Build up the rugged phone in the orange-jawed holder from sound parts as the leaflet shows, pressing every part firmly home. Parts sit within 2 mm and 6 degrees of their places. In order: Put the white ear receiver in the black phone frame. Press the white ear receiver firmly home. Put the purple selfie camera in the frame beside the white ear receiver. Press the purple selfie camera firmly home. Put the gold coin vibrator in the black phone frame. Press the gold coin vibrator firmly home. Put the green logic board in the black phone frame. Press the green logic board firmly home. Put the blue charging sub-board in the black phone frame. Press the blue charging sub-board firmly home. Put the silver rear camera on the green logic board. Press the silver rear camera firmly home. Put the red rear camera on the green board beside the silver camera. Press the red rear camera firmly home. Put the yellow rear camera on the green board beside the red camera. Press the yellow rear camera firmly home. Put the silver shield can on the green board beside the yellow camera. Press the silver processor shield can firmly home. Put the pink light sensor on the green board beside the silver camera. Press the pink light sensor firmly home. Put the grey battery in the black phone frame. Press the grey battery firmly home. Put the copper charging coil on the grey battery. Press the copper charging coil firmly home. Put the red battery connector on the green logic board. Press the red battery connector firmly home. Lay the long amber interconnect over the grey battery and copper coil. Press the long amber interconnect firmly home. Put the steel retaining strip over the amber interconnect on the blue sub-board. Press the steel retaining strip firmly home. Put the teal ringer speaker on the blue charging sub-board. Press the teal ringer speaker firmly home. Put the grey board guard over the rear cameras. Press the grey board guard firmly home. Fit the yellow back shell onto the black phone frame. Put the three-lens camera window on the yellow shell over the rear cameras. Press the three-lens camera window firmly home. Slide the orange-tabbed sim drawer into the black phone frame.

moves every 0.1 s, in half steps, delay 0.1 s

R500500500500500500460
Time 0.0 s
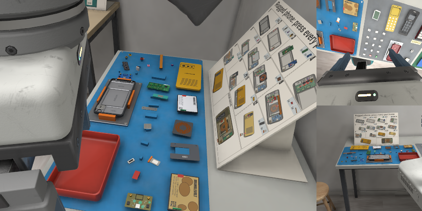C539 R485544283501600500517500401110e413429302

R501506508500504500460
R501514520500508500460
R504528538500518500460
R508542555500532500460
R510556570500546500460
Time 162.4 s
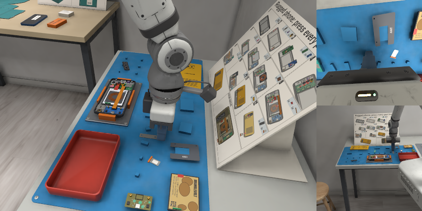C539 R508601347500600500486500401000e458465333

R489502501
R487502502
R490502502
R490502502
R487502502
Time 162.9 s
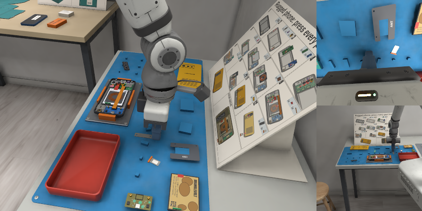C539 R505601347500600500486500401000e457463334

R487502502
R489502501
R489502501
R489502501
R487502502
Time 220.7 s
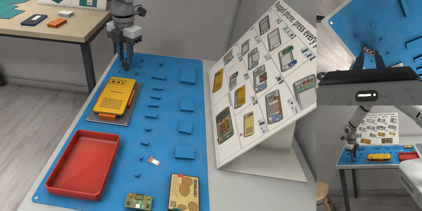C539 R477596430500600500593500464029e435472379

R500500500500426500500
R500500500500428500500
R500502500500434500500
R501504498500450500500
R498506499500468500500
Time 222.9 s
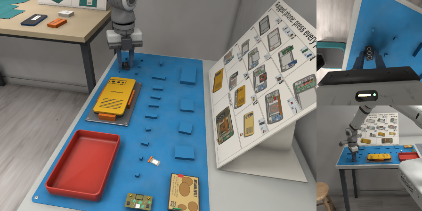C539 R478600430500600500596500529029e436476380

R506498502
R507498504
R509500502
R507500501
R506500502
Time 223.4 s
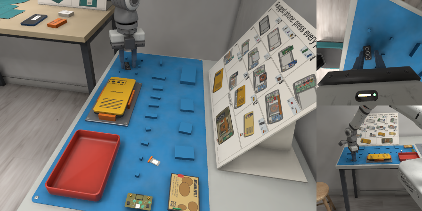C539 R480601431500600500596500529029e437477380

R502498501
R497498500
R496494499
R496492499
R497492500
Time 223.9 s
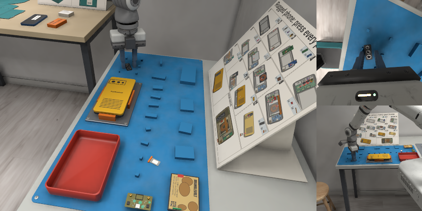C539 R480600431500600500596500529029e437476379

hold
hold
hold
R498504499500496500500
R497506500500494500500
R497508500
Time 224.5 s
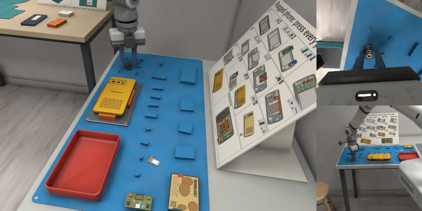C539 R480600431500600500595500531029e437476380

R499506502
R500504500
R500502500
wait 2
R500502500500500500490
hold
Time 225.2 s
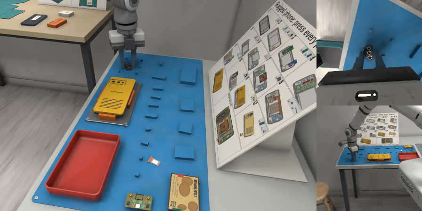C539 R480601431500600501595500532028e437477380

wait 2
R500500500
R500498500
R500494500
R500492500
R500492500
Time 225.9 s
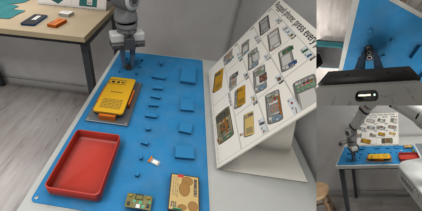C539 R480600431500600500595500532020e437476380

hold
hold
hold
R500484500
R500466497500502500500
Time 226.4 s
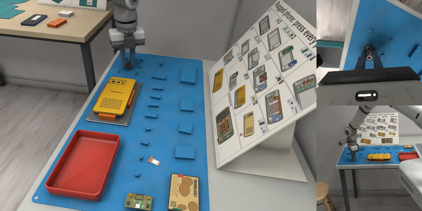C539 R480598431500600500595500532020e436475379

R496454483500520500500
R495454469500542500500
R494468458500562500500
R494486452499576502500
R495498451497582500500
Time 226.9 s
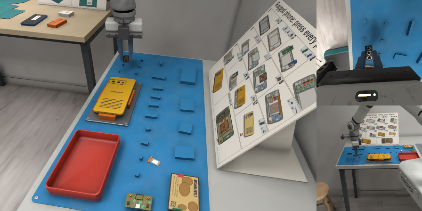C539 R478590423500600500599500490020e434465373

R494500452498584499500
R491500452500584500500
R493498454500584500500
R496500454500582500500
R493500454498582499500
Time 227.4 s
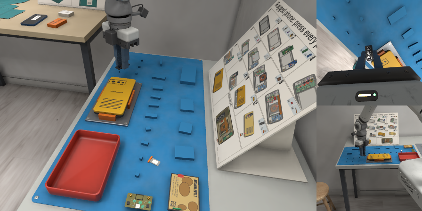C539 R477590410500600500564500423020e434460367

R494500452498584499500
R494500452500582500500
R494502455500578500500
R493504459500568500500
R497510473500546500500
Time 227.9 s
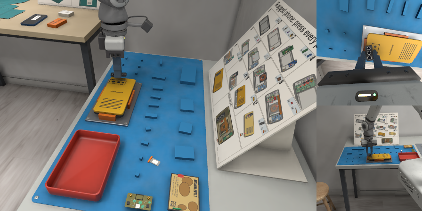C539 R475590398500600500497500400020e435456362

R498514485500524500500
R498510493
hold
hold
R500500500
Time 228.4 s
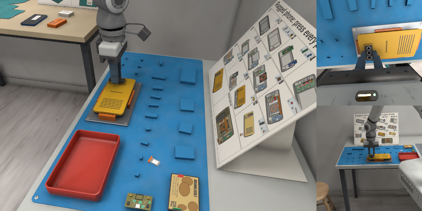C539 R475592396500600500486500401020e436456361

hold
R502502501
R502504501
R500506500
R500506500
hold
R500502500
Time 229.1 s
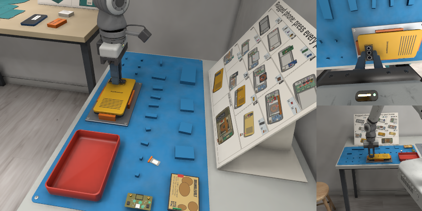C539 R475593396500600500487500401020e436457362

hold
R500500500500500500504
hold
hold
hold
hold
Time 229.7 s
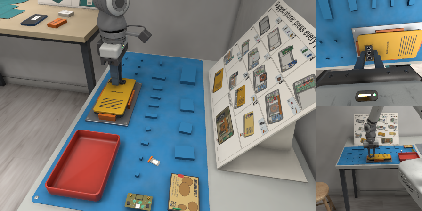C539 R475594396500600500487500401024e436457362

R498496499
R498490499
hold
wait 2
R500500500500500500476
hold
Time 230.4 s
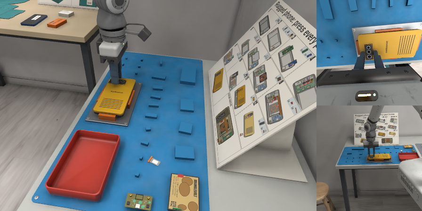C539 R475592396500600500487500401024e436456362

hold
hold
hold
hold
hold
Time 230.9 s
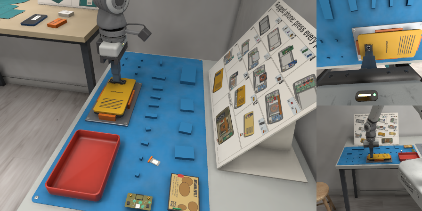C539 R475592396500600500487500401000e436456362

R502498501
R503500503
R502502501
R500504500
R500506500
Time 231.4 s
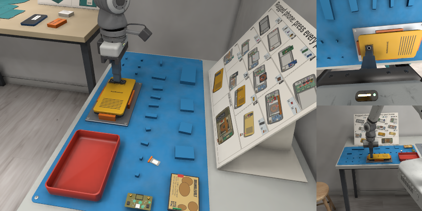C539 R475593396500600500487500401000e436457362

R500508500
R500512500
R500514500
R500518500
R500520500499502502500
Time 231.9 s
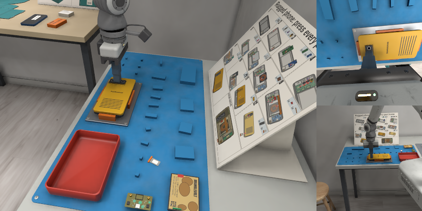C539 R475593396500600500487500401000e437457362

R500520500
hold
hold
R500508500
R500498500
R501484498500500500500
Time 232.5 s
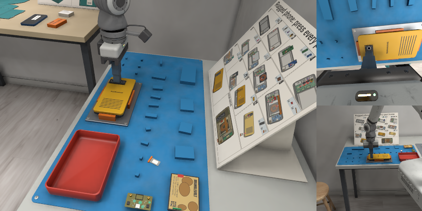C539 R475593396500600500486500401000e436457362

R504470493500500500526
R515472465500504500500
R525482435500510500500
R537492410500514500500
R542494398500516500500
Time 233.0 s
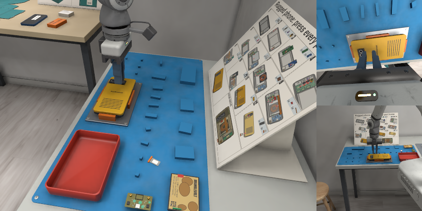C539 R481588384500600500480500402024e438452353

R544498392500518500500
R545500391500518500500
R545500391498520499500
R545500391498520499500
R544500392500518500500
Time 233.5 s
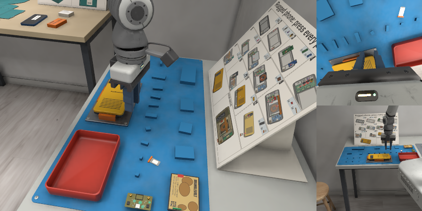C539 R493588355500600500463500407026e445451337

R544502392500518500500
R542508401498518499500
R535518414498514499500
R522536445497508500500
R511548472
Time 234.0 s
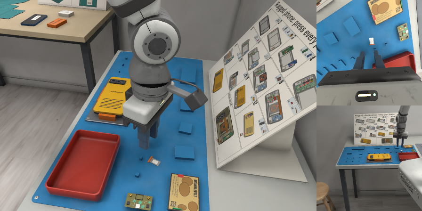C539 R502592331500600500451500413026e452455323

R504542493
R500530500
R499514502501500498500
R500504500
hold
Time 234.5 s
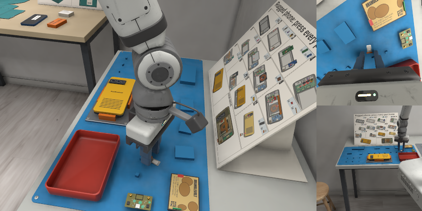C539 R503599330500600500451500413026e456459323

hold
R499502502500498500500
R499506502
R499508502500498500500
R500508500
hold
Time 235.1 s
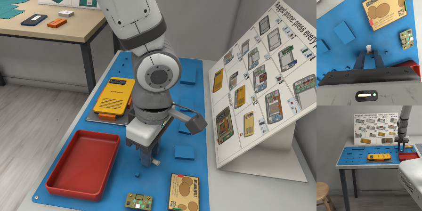C539 R503600330500600500452500412026e457460323

R500502500
hold
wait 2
R498500499500500500496
hold
hold
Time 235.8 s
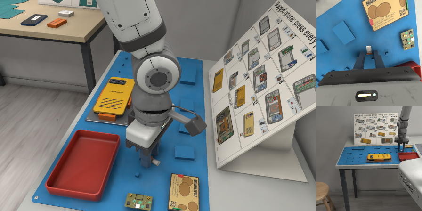C539 R502601330500600500452500412022e457461323

R500500500500500500496
hold
R500500500500500500496
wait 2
R501498498
hold
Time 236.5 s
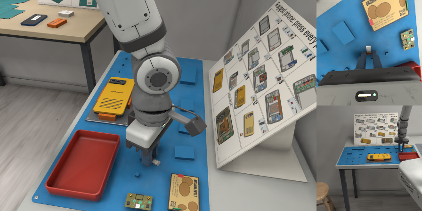C539 R502601330500600500452500412018e457461323

R505498497
R510498495
R510500495
R508500497
R504500498
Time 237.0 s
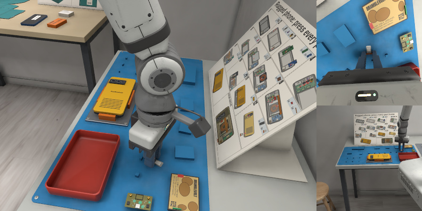C539 R504600329500600500452500412018e458461323

hold
R498500499500500500510
R500500500500500500509
R500500500
hold
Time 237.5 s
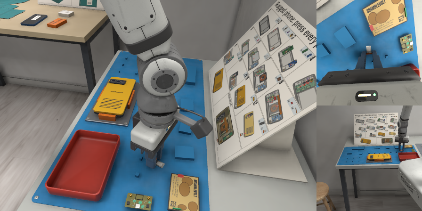C539 R505600329500600500452500412027e458461322

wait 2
R497498500
R492494503
R490494505
R492494506
hold
